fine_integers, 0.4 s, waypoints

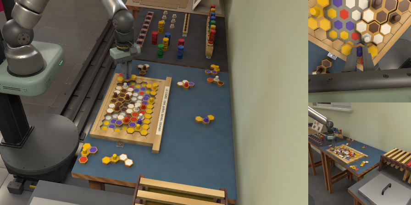R 498 -50 59, 7 -8 -99, -78 -62 -1, 11. Base. Camera 700 -995 779, -7 74 -67, 99 14 6
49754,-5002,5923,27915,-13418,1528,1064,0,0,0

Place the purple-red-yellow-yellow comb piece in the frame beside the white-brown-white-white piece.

49754,-5002,3923,27927,-13389,1543,0,6,4,0
